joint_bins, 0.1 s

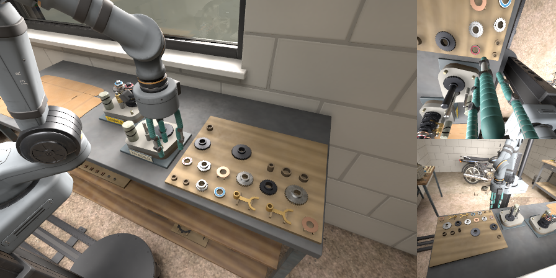R joints 46 -3 2 129 -15 58 -22, 345 -275 124, -1 1 -100, -60 -80 -1, 53. Torso joints 722. Base. Camera 27 -577 557, 63 33 -70, 43 -90 -4

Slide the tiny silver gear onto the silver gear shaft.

135 130 139 122 130 122 121 106 128 128 128 128
